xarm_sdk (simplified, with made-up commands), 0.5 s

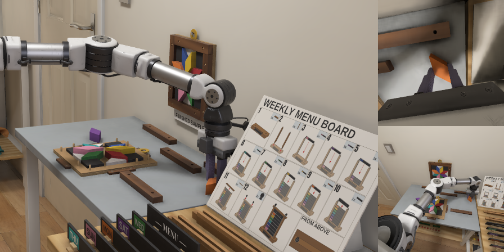R 852 -251 33, 1 0 -100, 27 -96 0, 33. Base. Camera 294 -1666 598, 31 91 -27, 95 -31 4
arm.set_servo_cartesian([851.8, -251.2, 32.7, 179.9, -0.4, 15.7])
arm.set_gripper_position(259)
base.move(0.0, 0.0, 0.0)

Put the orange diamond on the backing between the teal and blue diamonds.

arm.set_servo_cartesian([826.1, -210.3, 81.0, 179.8, -0.2, 20.9])
arm.set_gripper_position(207)
